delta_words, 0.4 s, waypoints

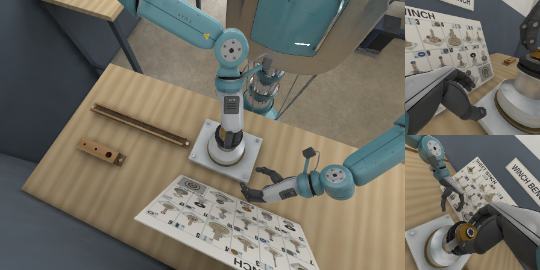R 59 522 213, 1 100 1, -3 1 -100, 43, tips 14 16 124, 21 74 125, 4 74 125. L 129 642 102, -51 71 49, 72 3 70, 54, tips 15 -12 124, 21 -81 125, 5 -81 126. Base. Camera 725, -3 93 36, 100 4 0

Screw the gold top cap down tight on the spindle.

R left 4 down 1 near 3 cw 47 tipleft 1 close 15t502526494i499485497m501492498 L near 1 tipaway 0 close 1t500500500i500500500m499501500 B500500500
